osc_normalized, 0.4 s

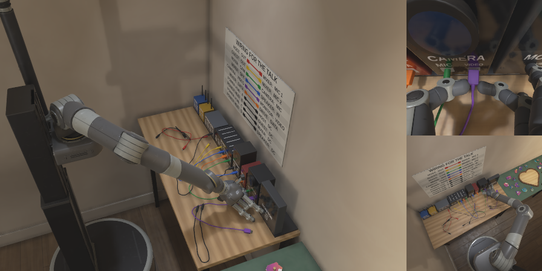R 739 -351 44, 72 -1 -69, -5 -100 -3, 11, tips 0 -20 160, 30 96 176, 0 15 160, -30 95 176. Base. Camera 156 -1349 1382, 26 72 -64, 94 -35 -1

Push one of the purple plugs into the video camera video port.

[0.005, -0.006, 0.000, -0.001, -0.001, -0.053, 1.00, 0.000, 0.000, 0.000, 0.000, 0.000, 0.000, 0.000, 0.000, 0.000, 0.000, 0.000, 0.000, 0.000, 0.000, 0.000]
